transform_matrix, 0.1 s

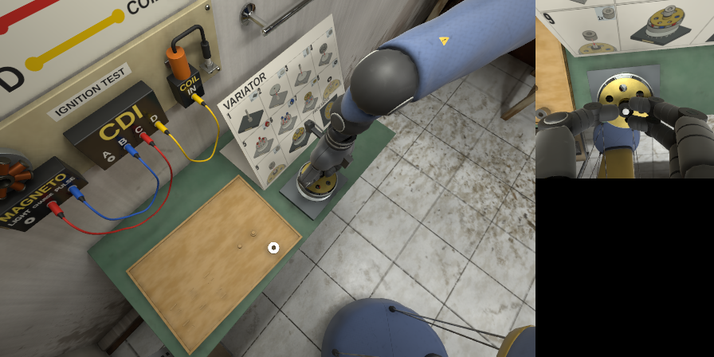R 705 -188 98, 1 0 -100, -19 -98 0, 12, tips 0 -20 159, 15 15 160, -15 15 160. Base. Camera 643 140 750, 22 -32 -92, -77 -64 4
matrix: 0.981 -0.192 0.005 0.705 -0.192 -0.981 0.001 -0.188 0.005 -0.002 -1.000 0.098; gripper: 0.012; thumb: 0.000 -0.020 0.159; index: 0.015 0.015 0.160; middle: -0.015 0.015 0.160
base: 0.000 0.000 0.000

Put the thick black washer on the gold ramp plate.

matrix: 0.981 -0.191 0.005 0.705 -0.192 -0.981 0.001 -0.188 0.005 -0.002 -1.000 0.093; gripper: 0.000; thumb: 0.000 -0.016 0.157; index: 0.015 0.013 0.159; middle: -0.015 0.013 0.159
